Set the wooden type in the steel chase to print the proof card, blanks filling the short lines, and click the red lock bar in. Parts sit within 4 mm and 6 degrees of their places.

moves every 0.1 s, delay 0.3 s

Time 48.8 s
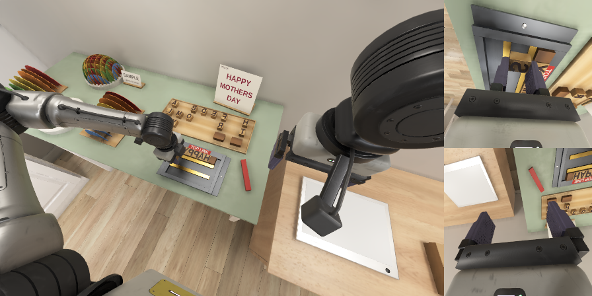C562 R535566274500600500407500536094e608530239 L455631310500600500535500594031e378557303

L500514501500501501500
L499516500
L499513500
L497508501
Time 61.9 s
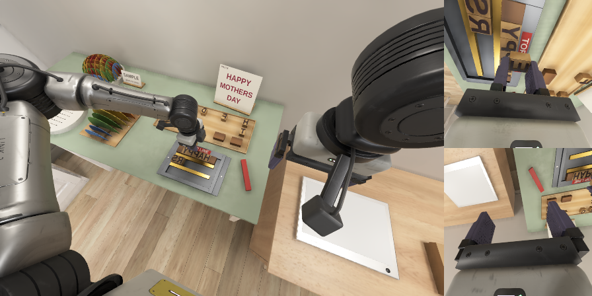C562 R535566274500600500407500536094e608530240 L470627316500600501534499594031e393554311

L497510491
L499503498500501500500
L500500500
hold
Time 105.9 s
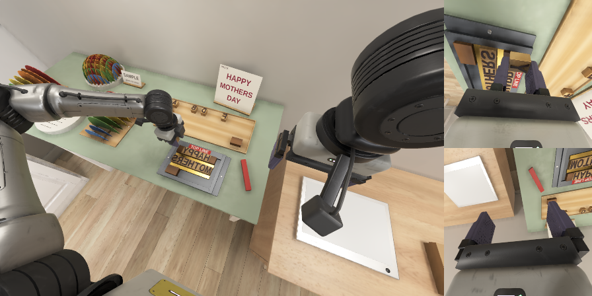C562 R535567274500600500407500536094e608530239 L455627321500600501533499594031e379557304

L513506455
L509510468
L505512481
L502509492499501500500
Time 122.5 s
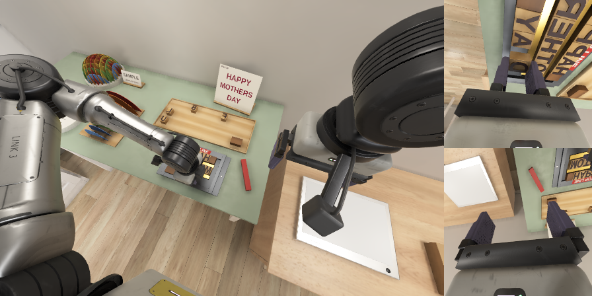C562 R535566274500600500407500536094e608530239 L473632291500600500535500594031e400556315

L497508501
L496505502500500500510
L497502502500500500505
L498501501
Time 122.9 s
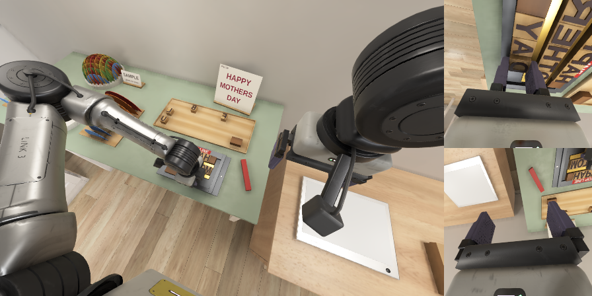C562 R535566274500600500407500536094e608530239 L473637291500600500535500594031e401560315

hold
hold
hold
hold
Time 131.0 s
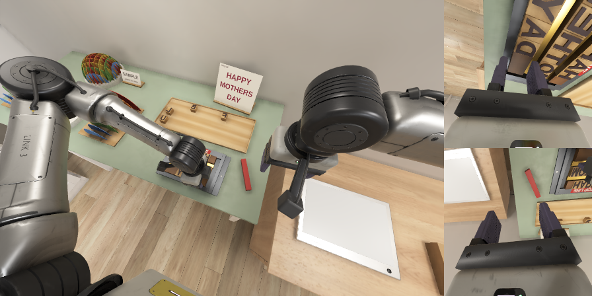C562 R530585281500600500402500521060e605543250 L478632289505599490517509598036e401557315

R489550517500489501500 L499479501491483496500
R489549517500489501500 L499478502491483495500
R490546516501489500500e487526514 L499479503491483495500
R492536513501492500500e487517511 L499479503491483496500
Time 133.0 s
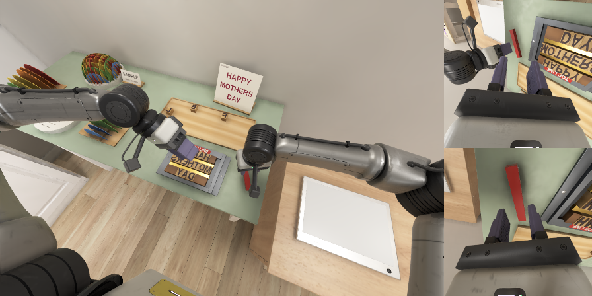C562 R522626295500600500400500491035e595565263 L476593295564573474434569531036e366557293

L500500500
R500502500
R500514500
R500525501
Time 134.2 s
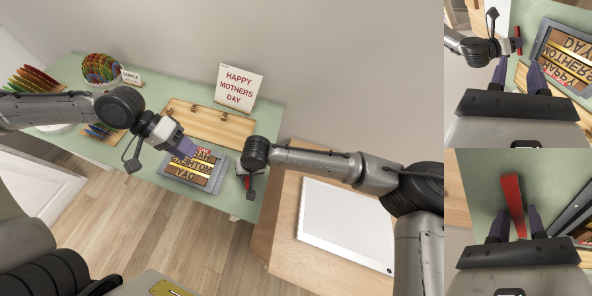C562 R521640296500600500400500491035e594574263 L477592295566571475434571525036e365557292

hold
hold
hold
hold
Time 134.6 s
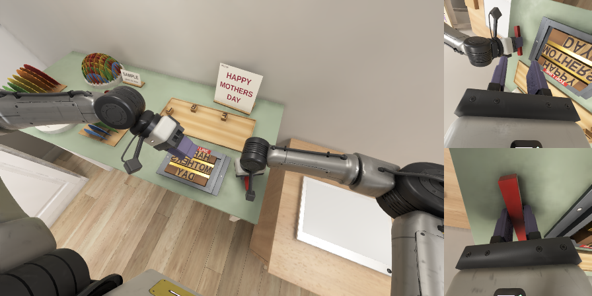C562 R521641296500600500400500491019e594575263 L477592295566571475434571525036e365557292

R500497500
R500493500500501501500
R499488501501504506500
R497485501502507512500
R495482500502508515500
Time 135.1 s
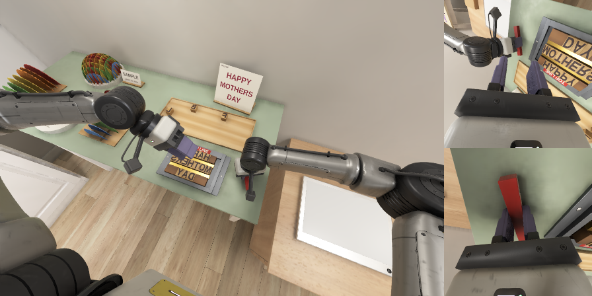C562 R521640296500600500400500491019e594574263 L477592295566571475434571525036e365557292

R493480500502508516500
R488478501502508516500e514500489
R484479501502508516500
R480480500502508515500
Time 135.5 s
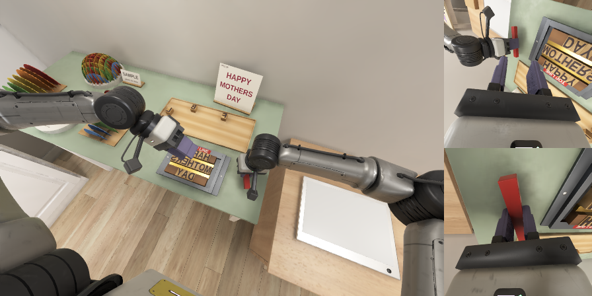C562 R519633296481598504402481501019e601575258 L477592295566571475434571525036e365557292

R479482500502508516500
R478484501502509516500
R480487501502509516500
R482489501502508515500
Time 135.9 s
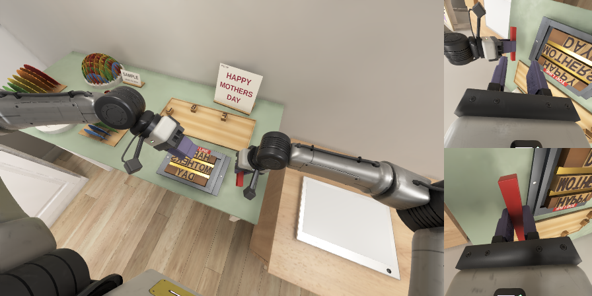C562 R512624296460591510410459512019e604577256 L477593295566571475434571525036e365557292

R485490501502508515500
R488492501502508516500
R491494501504505514500
R496498500515489505500e505505494
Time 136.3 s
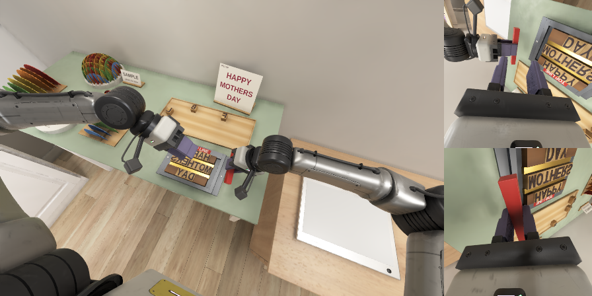C562 R504619297443580519423440521019e605582254 L477593295566571475434571525036e365557292

R498499500528472494500e503493499
R500499501535464488500
R500500501536462486500
R501500500536462486500
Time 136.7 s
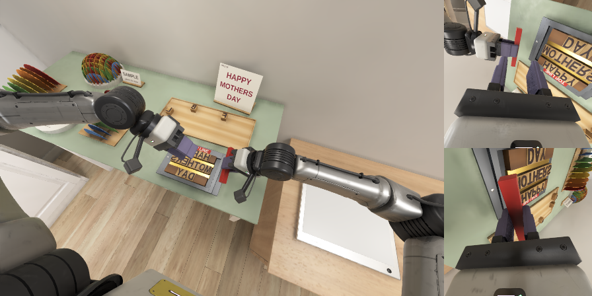C562 R502618297433570525427432496019e607585251 L477592295566571475434571525036e365557292

R501500500536462487500e500485502
R500500500536462487500
R500500500536462486500 L501501500
R500500500536462486500 L504505498
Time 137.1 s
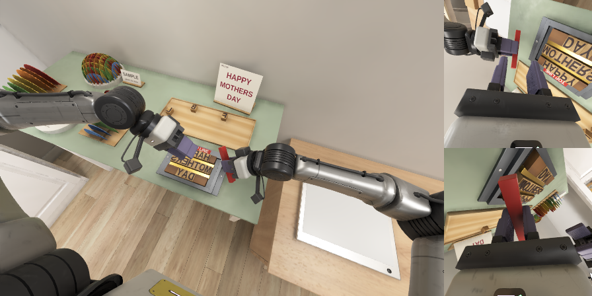C562 R502618297434570525438467429019e607580252 L477593295566571475434571525036e365557292

R500500500535462486500 L510510496
R500499500536462487500 L517518494
R501500500536461487500 L522524492
R501500500536462487500e499485502 L524526491e525497521
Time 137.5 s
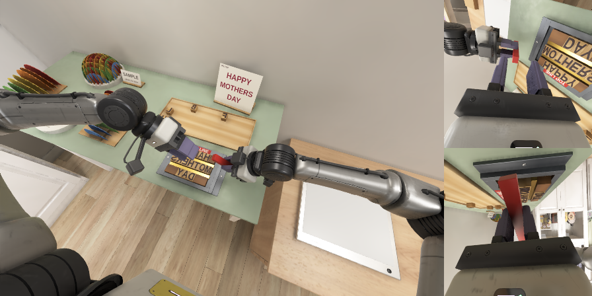C562 R502618297434571525485520403019e607575253 L479595294566571475434571525036e367557294

R500500500536462486500 L523524491
R500499500536462486500 L518519493
R500499500534464487500 L512513495
R500500500522477492500 L506507498
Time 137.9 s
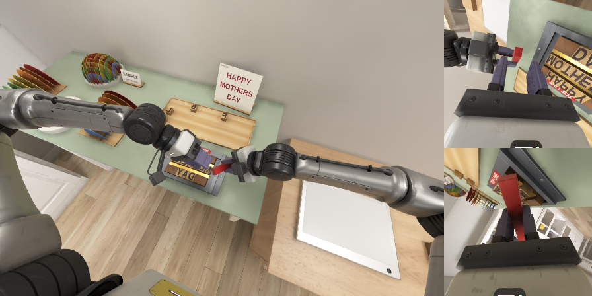C562 R502618297434571525548565441019e606569254 L489606290566571475434571525036e377556302

hold
hold
R500500500500500500500
hold
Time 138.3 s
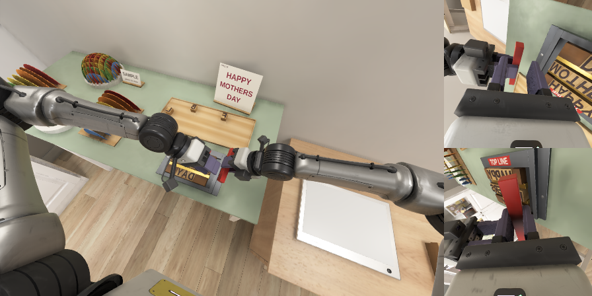C562 R502617297434571525566571475019e606567254 L491608289566571475434571525036e381556305

L501501499
L507507497
L513514495500500501500
L515515495
L512513496
L507509497
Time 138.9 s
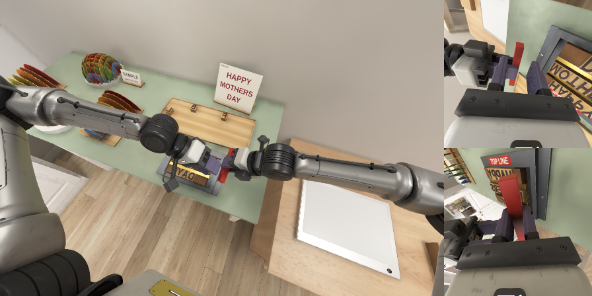C562 R502618297434571525566571475019e606567254 L494611288566571475434571525036e385557308

L503505498
L502501500
L501500500
hold
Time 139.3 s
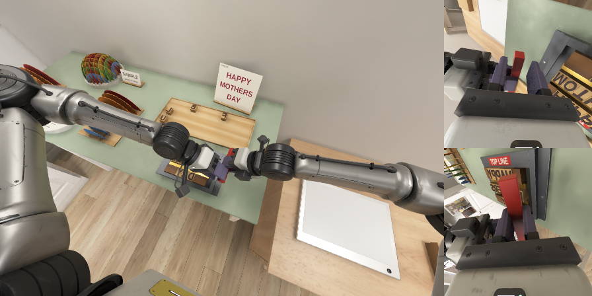C562 R502618297434571525566571475019e606567254 L497615287566571475433570525036e390558311

L500500500500500500472
hold
hold
hold
hold
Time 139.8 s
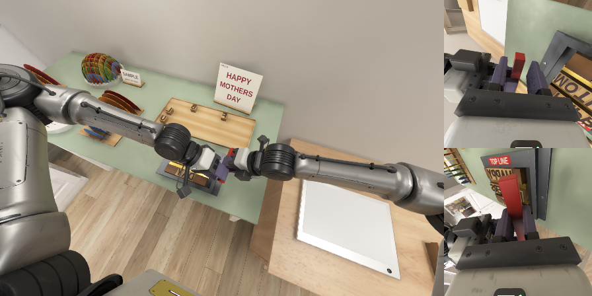C562 R502618297434571525566571475019e606567254 L498615287566571475433570525036e391558311

hold
hold
hold
hold
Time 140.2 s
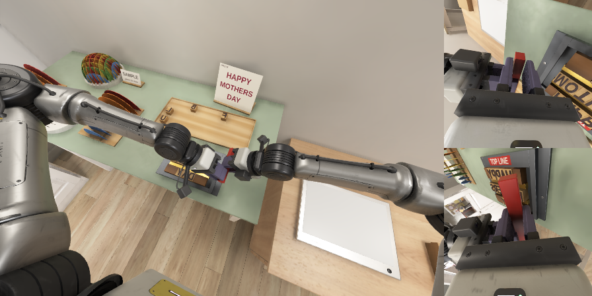C562 R502618297434571525566571475019e606567254 L498615287566571475433570525016e391558311

hold
R500499500500500500526
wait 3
R501500500
hold
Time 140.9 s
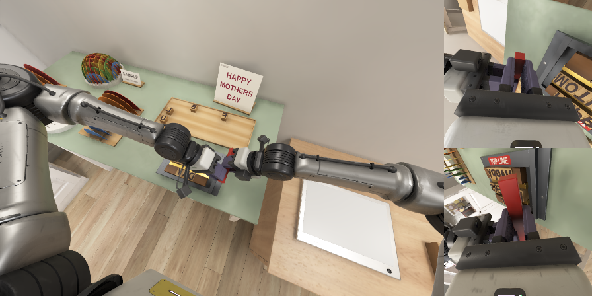C562 R502617297434571525566571475028e606566254 L498615287566571475433570525015e391558311

R503498499
R506493497
R513485495
R522478492
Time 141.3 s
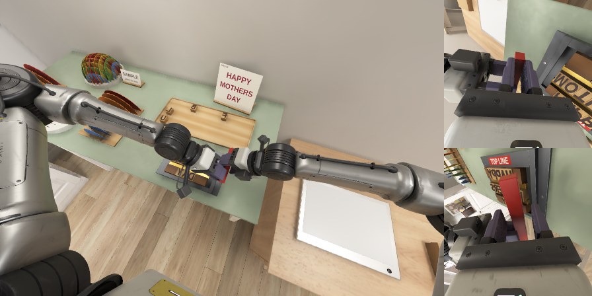C562 R502617297434571525566571475045e606566254 L498615287566571475433570525015e391558311

R531473489 L498501499501501504500
R537471486e527484465 L495503499503501510500
R539471485e527485461 L492505499505500515500
R538473486 L489507499506500517500
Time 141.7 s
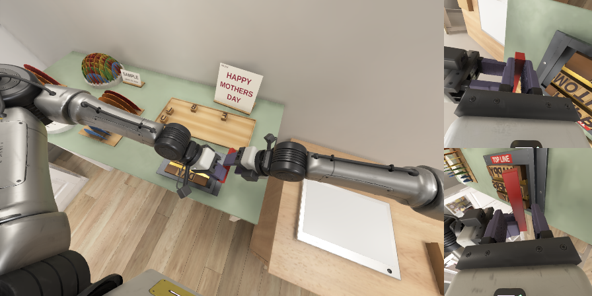C562 R509610294434571525566571475045e613562246 L498615287565571475433570525015e391557311

R532478488 L487509499506500518500e518481504
R523484491 L485511499505501518500e519481504
R514491495 L485512499505500518500
R506496498 L487513500505500518500
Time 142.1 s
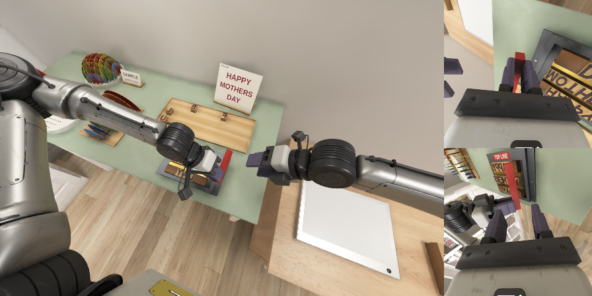C562 R525599288434571525566571475045e624558230 L494618287549585480420553529015e397550312

L490513500506500517500
L493513500506501517500
L496511500506501517500
L497509501505500518500
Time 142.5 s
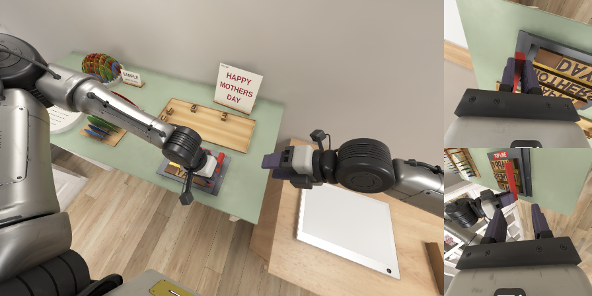C562 R530595286434571525566571475045e626557226 L488623286525596487410528533015e407545315

L498505501504500514500
hold
R500500500
hold
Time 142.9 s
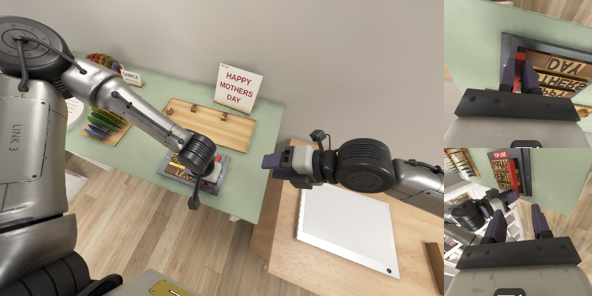C562 R530595286434571525566571475045e626557226 L486628286501600494406503534015e421541316

L500500500500500500500
L500504500e503499500
L500511500
L500514501
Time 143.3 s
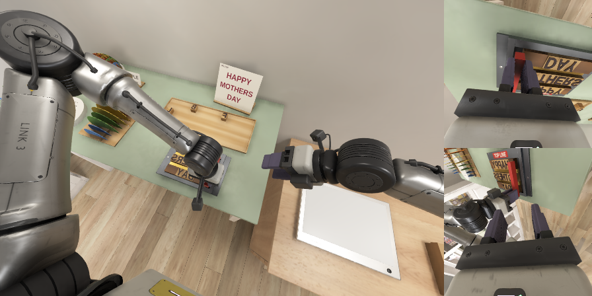C562 R530595286434571525566571475045e626557226 L486628286498600496406499535015e422541316

L500512500
L500508501
L501504503
L501503503501500499500
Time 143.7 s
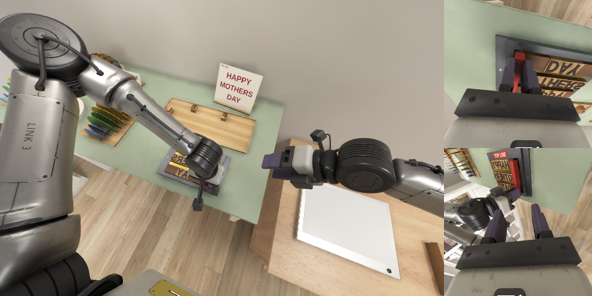C562 R530595286434571525566571475045e626557226 L486633287498600495406499535015e424543317

L500505501503500499500e500506502
L499505500504500499510e500508502
L499503500502499500508
L499500500501499500500
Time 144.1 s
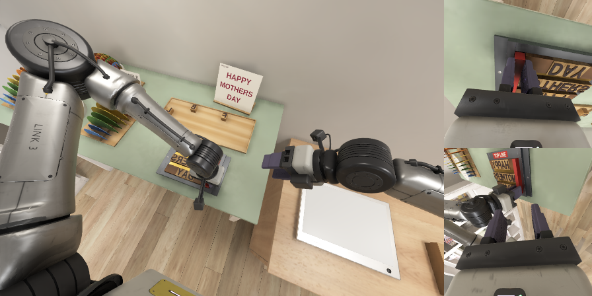C562 R530595286434571525566571475045e626557226 L486634287499600498406500535015e424545318

hold
hold
hold
hold
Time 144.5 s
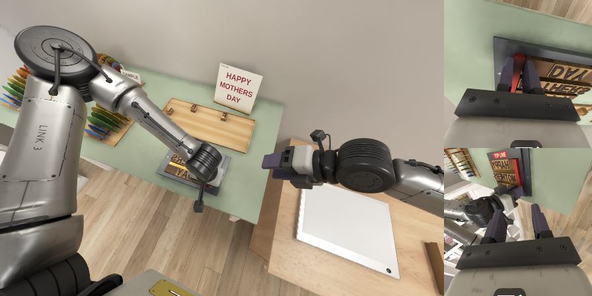C562 R530595286434571525566571475045e626558226 L486635287499600500406499534025e424546318

hold
L501495500
L502491502500501499477
L505491511
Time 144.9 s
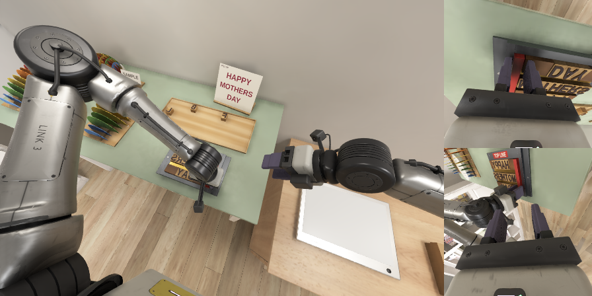C562 R530595286434571525566571475045e626558226 L486635287499600500406499534023e424546318

L509496521
L511500523
L509504519
L505507510
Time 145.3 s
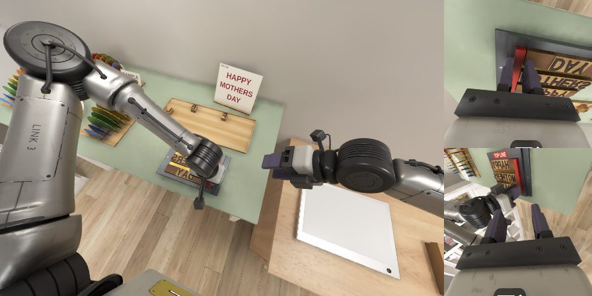C562 R530595286434571525566571475045e626558226 L488632292500600500406500535010e423544318

L502508503
L500508500
L500507500
L500507500
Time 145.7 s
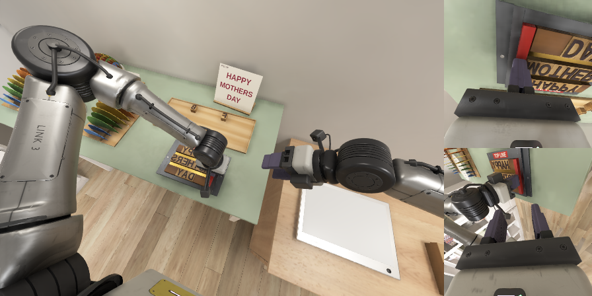C562 R530595286434571525566571475045e626558226 L491635296500600500406500535000e424547318

L500509500
hold
hold
L500499500
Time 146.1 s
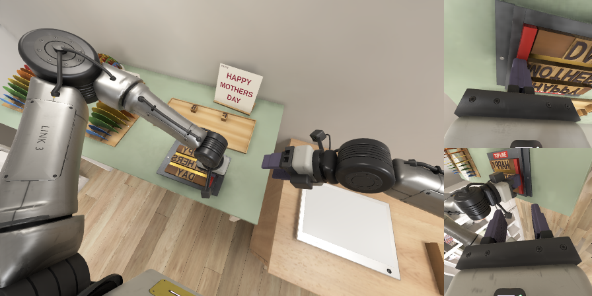C562 R530596286434571525566571475045e626558226 L491635296500600500406500535000e424547318

L499489500e499489496
L497472500e491479493
L492459501500500500540
L481457502500500500540
L470462503500500500540
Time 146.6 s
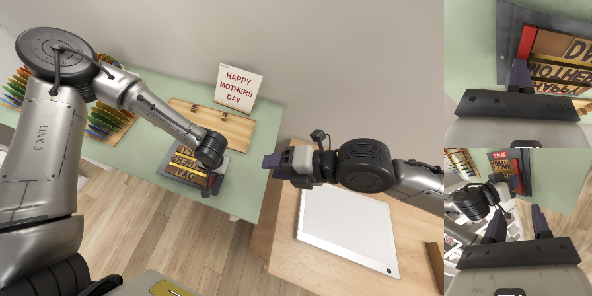C562 R530595286434571525566571475045e626557226 L491632296500600500406500535000e423543317

L461468503500500501540
L456473504500500501540
L454475505500500500540e443496473
L454476505500500500540
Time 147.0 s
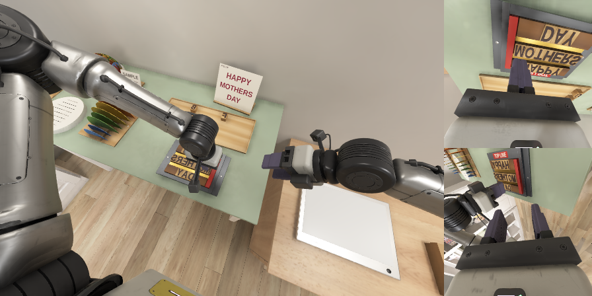C562 R530595286434571525566571475045e626558226 L479614298500600500406500535012e405535311

L454476504500500501540e444513470
L454477504e445524470
L456478504
L460479505
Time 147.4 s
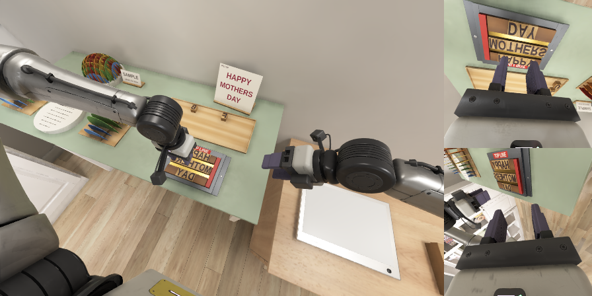C562 R530595286434571525566571475045e626558226 L463605299500600500406500535043e381537299

L469484503
L478489503
L489494502
L496498501
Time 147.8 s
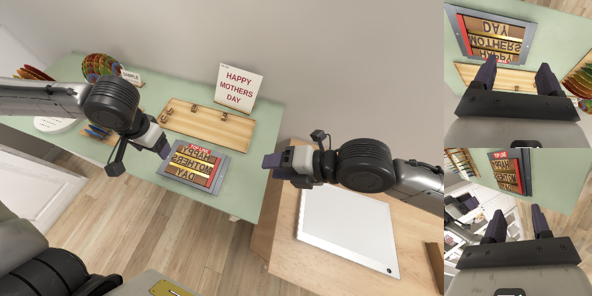C562 R530595286434571525566571475045e626558226 L445596301500600500406500535070e364546287

hold
hold
hold
hold
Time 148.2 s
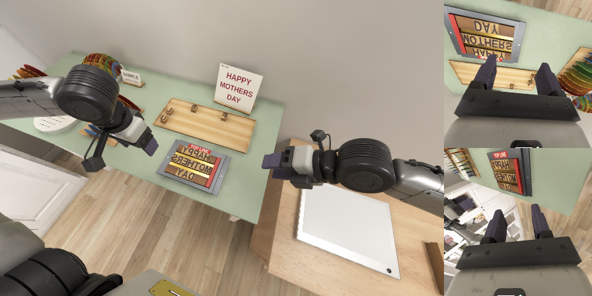C562 R530595286434571525566571475045e626558226 L441593302500600500406500535070e361548285

hold
hold
hold
hold
